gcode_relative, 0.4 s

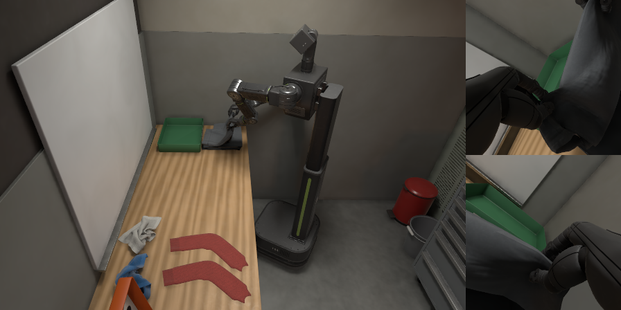R 577 -127 152, 38 22 -90, 83 35 44, 4, tips 13 27 104, 19 43 106, 3 44 107, -11 38 102, -23 40 92. L 495 30 153, 38 21 -90, -93 9 -37, 0, tips 19 -44 100, 20 -54 107, 5 -41 103, -11 -40 103, -23 -43 92. Base. Camera -369 1618 1254, 38 -71 -59, -88 -48 2

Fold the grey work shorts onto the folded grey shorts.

T1 G91 G1 X0.7 Y0.3 Z-0.5 A0.0 B0.0 C0.0 S0.3
T2 G91 G1 X0.8 Y0.3 Z-0.4
